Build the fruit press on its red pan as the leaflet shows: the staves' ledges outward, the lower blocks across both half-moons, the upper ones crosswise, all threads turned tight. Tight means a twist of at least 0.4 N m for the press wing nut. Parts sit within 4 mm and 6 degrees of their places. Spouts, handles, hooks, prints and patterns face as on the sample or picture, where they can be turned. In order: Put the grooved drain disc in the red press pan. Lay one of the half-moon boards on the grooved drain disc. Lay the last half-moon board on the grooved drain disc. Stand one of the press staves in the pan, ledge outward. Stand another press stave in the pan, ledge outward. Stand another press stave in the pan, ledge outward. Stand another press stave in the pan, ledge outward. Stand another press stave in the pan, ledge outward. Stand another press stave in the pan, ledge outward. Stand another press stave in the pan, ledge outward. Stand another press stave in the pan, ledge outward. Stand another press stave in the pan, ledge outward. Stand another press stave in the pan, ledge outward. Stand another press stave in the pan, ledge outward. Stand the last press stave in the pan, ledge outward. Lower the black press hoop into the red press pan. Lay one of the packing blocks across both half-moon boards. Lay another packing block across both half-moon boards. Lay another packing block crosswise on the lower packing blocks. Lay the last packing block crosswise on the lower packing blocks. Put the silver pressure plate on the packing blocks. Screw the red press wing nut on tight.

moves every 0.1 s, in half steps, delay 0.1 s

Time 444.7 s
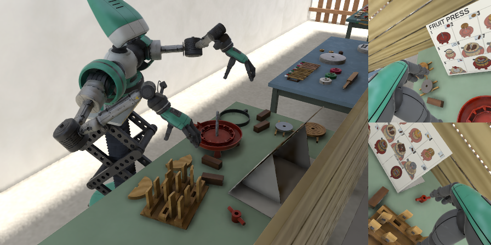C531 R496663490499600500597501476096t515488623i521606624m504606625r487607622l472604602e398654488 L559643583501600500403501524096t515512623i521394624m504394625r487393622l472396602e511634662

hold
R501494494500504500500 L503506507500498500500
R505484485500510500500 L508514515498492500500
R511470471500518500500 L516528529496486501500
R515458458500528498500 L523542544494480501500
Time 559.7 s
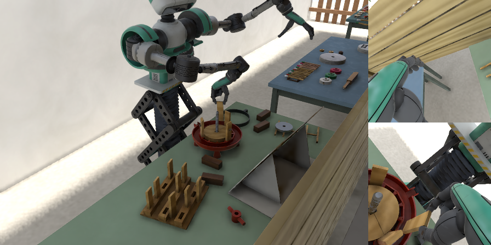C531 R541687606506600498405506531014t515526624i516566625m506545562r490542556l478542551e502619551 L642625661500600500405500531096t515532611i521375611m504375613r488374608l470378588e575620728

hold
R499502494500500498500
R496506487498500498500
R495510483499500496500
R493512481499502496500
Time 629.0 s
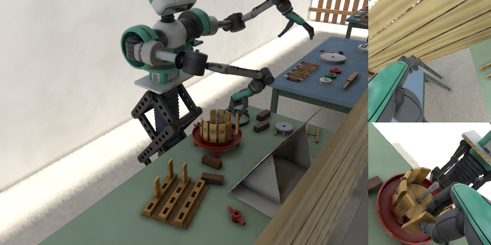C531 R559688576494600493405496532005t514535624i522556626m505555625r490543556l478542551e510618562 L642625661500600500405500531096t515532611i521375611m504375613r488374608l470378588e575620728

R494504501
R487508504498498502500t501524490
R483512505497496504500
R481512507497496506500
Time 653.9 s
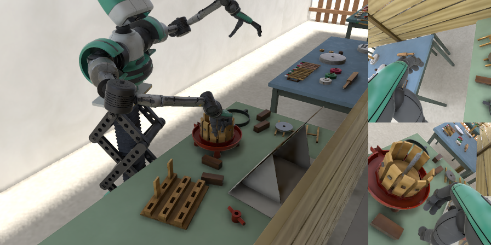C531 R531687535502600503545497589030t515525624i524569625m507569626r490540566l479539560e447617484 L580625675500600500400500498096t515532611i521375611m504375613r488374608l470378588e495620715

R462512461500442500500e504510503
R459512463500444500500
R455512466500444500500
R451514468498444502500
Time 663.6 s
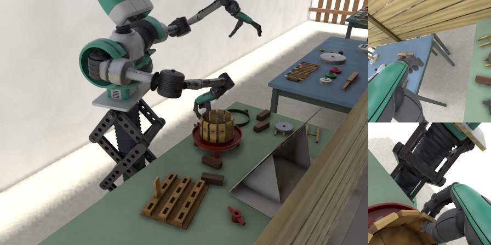C531 R518697588497600501406497533005t515535624i525555625m507556625r490542556l478541551e486625530 L580625675500600500400500498096t515532611i521375611m504375613r488374608l470378588e495620715

hold
Rt502512496i498494498m499494498
Rt500501500i499500500m500499500
Rt500499500i500501500m500501500
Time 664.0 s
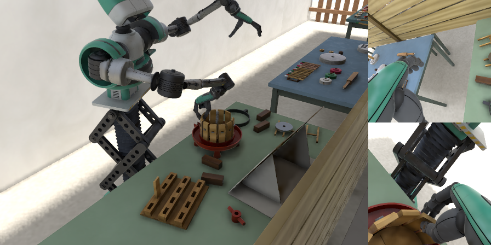C531 R518697588497600501406497533006t515535624i524556625m506556625r490543556l478541551e486626530 L580625675500600500400500498096t515532611i521375611m504375613r488374608l470378588e495620715

Rt500499500i501501500m500502500
Rt500499499i501502499m500502499
Rt500498500i500503500m500503500
Rt500492500i500510500m500509500r500499502l500499501
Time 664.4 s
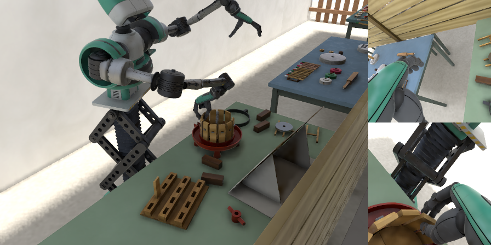C531 R518697588497600501406497533011t515532624i525558625m506559625r490543556l478541551e486626530 L580625675500600500400500498096t515532611i521375611m504375613r488374608l470378588e495620715

Rt500491500i499511500m500510500r500498506l501497503
Rt500494500i499508500l501498505
Rr500499503
Rr500500502l500500503
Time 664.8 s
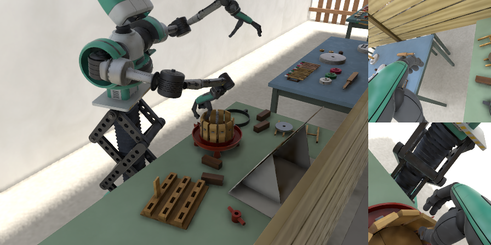C531 R518697588497600501406497533029t515524624i524569625m506569625r490541562l479539555e486625530 L580625675500600500400500498096t515532611i521375611m504375613r488374608l470378588e495620715

Rr500500502
R500492500l500500502e502490500
R498478500r500500502e503482496
R498458500r500500502l500500502e501476492
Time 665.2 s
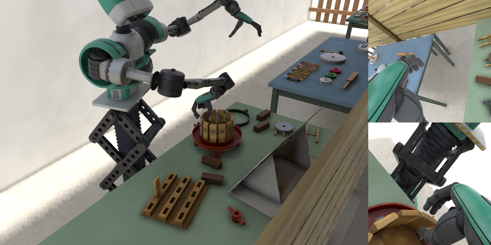C531 R518695588497600501406497533030t515524624i524569625m506569625r490541564l478539558e487624530 L580625675500600500400500498096t515532611i521375611m504375613r488374608l470378588e495620715

R498442498e498472486
R491444480r500500501e493472470
R477460454e481476444
R464480425500502502500e468482424
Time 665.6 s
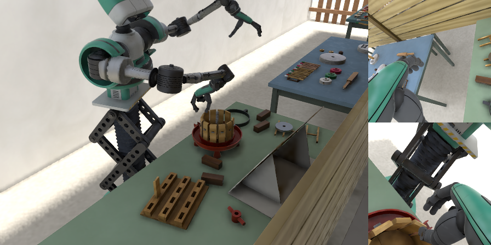C531 R516685584498600501406498533030t515524624i524569625m506569625r490541566l478539559e485618523 L580625676500600500400500498096t515532611i521375611m504375613r488374608l470378588e494620715

R456496408e455490414
R454506399500502502500e445494412
R452514397500502500500e442496418
R452516399500504502500e436496423
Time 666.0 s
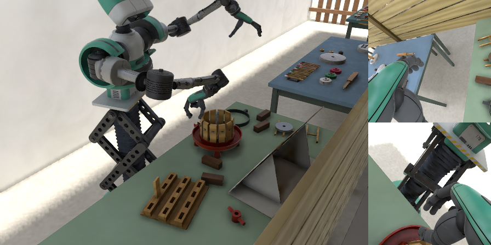C531 R506686564497600501406497535030t515524624i524569625m506569625r490541566l478539559e474616505 L580625675500600500400500498096t515532611i521375611m504375613r488374608l470378588e494620715

R452516399e434496431
R452516399500502502500
R452516399
R452516399500502500500
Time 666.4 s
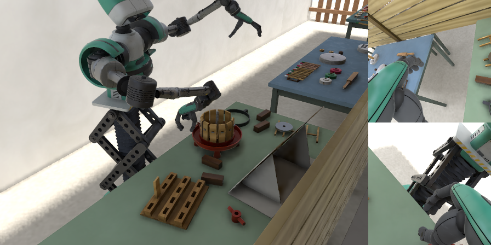C531 R498689545497600501407497536030t515524624i524569625m506569625r490541566l478539559e463616494 L580625675500600500400500498096t515532611i521375611m504375613r488374608l470378588e494620715

R452516399e426496456
R451516401498502502500e425492461
R451516401498502502500e426496468
R452516399500502502500e429502474
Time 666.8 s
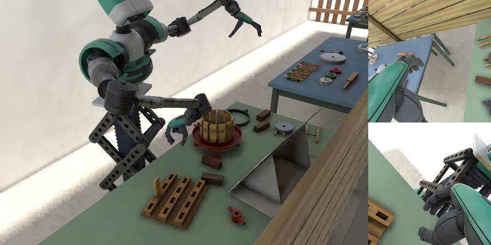C531 R487692525497600501407497538030t515524624i524569625m506569625r490541566l478539559e447616484 L580625675500600500400500498096t515532611i521375611m504375613r488374608l470378588e495620715

R452516399500502502500e431500479
R454516399e434498483
R454516399498504500500e437500488
R455514405
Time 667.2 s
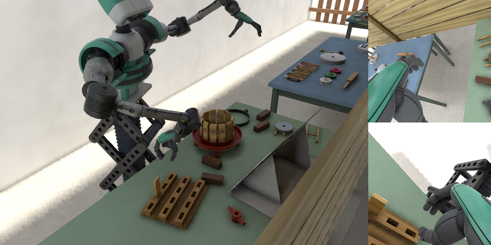C531 R476696501497600502408496539030t515524624i524569625m506569625r490541566l478539559e429616479 L580625675500600500400500498096t515532611i521375611m504375613r488374608l470378588e494620716

R459512416
R468512434
R479508454
R488504474500502502500
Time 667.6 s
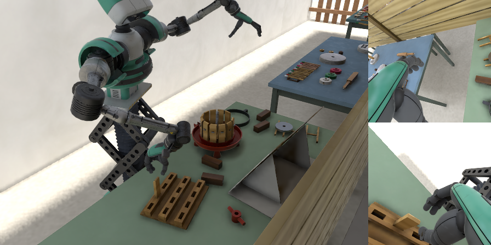C531 R469698487497600502408496540030t515524624i524569625m506569625r490541566l478539559e422616478 L580625675500600500400500498096t515532611i521375611m504375613r488374608l470378588e494620716

R494502489
R498500498
hold
hold
R502510502498498500500
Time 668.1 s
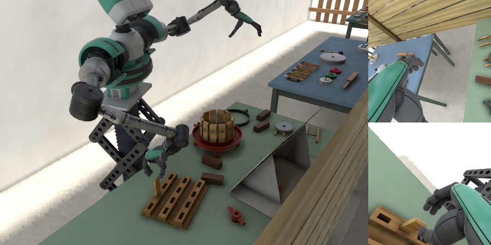C531 R468698485496600502409495541030t515524624i524569625m506569625r490541566l478539559e421616478 L580625675500600500400500498096t515532611i521375611m504375613r488374608l470378588e494620716

R502522502498496500500
R502530502498496500500
R502532502
R500530500
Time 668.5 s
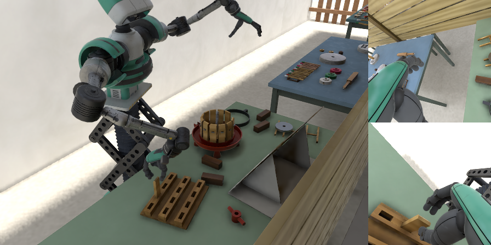C531 R469703486496600500408496539030t515524624i524569625m506569625r490541566l478539559e423617478 L580625675500600500400500498096t515532611i521375611m504375613r488374608l470378588e494620716

R500526500
R500514500
hold
hold
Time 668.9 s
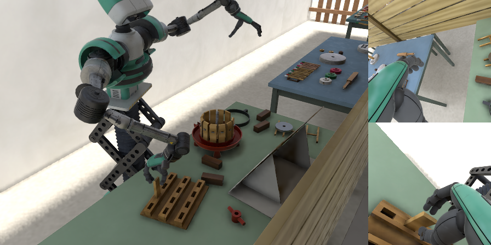C531 R469707486496600500408496539030t515524624i524569625m506569625r490541566l478539559e425619478 L580625675500600500400500498096t515532611i521375611m504375613r488374608l470378588e494620716

Rt500502500i500498500m500498500
Rt500504500i500495500m500496500
R500500500t500504500
Rt500504500i500495500m500496500
Rt500503500i500495500m500496500
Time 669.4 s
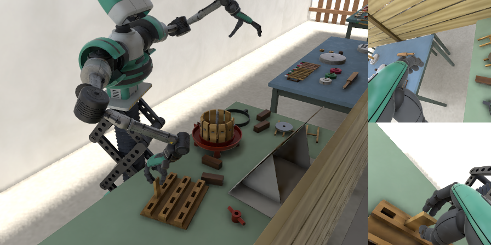C531 R469708486496600500408496539021t515528624i524564625m506565625r490541566l478539559e425619478 L580625675500600500400500498096t515532611i521375611m504375613r488374608l470378588e494620716

Rt500503500i500495500m500496500
Rt500503500i500495500m500496500
Rt500504500i500495500m500496500
Rt500504500i500495500m500496500
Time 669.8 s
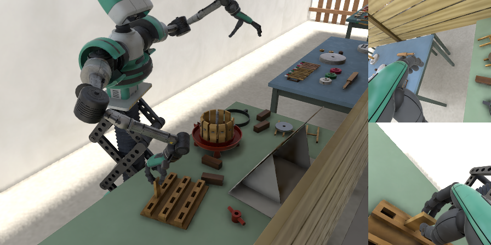C531 R469708486496600500408496539011t515532624i524558626m506560625r490541566l478539559e425619478 L580625675500600500400500498096t515532611i521375611m504375613r488374608l470378588e494620716

Rt500504500i500495500m500496500
Rt500499500i500499499m500496500
Ri499500499m500495500
Rt500507498i499495499m500499499
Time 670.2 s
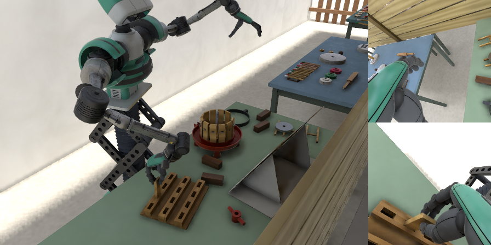C531 R469707486496600500408496539009t515532625i524556626m506556625r490541566l478539559e425619478 L580625675500600500400500498096t515532611i521375611m504375613r488374608l470378588e494620716

Rt502519494i498491497m499496497r500500498l501501498
Rt503527490i497487495m499493495r500500497
Rt503526489i497486494m499490494l501501497
R500496500t503525490r500500497
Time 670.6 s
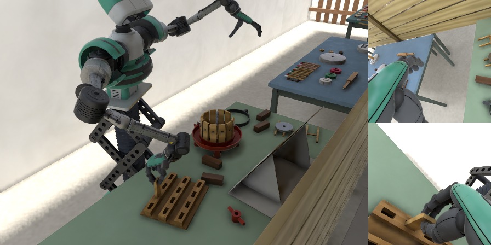C531 R469708486496600500408496539005t515535624i523555626m506556625r490541563l479540558e425619478 L580625675500600500400500498096t515532611i521375611m504375613r488374608l470378588e494620716

R500484500r500500497l500500498
R500468500m499490495l500500498
R500450500r500500497l500500498
R500438502
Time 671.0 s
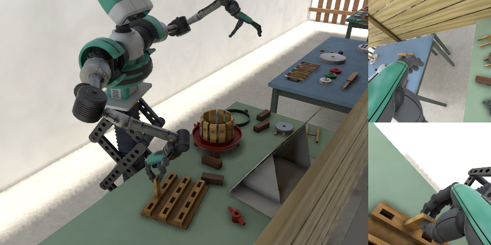C531 R469702486496600500408496539005t515535624i525554625m506556624r490541560l479540555e422617478 L580625675500600500400500498096t515532611i521375611m504375613r488374608l470378588e494620716

R505430507500504500500r500501497l500501498
R512432514500510500500
R533440534500526500500e510484500
R553452557500540500500t504525490r499501498l500501498e530484501
